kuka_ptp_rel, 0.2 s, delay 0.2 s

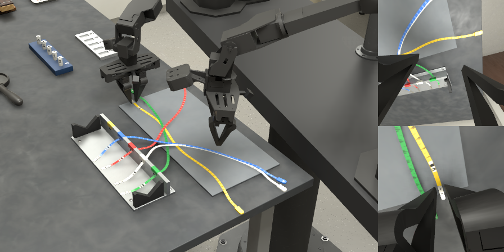R joints 43 52 58 0 70 124, 468 -93 17, 0 0 -100, 99 15 0, 13. L joints 31 9 106 -1 60 10, 403 267 139, 9 -3 -99, 37 93 0, 65. Camera 842 1137 859, -32 -74 -59, -92 39 1

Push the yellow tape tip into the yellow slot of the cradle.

R: GRIP(7.1)
L: PTP_REL {A1 0.38, A2 -4.00, A3 2.08, A4 0.29, A5 3.56, A6 -5.77}
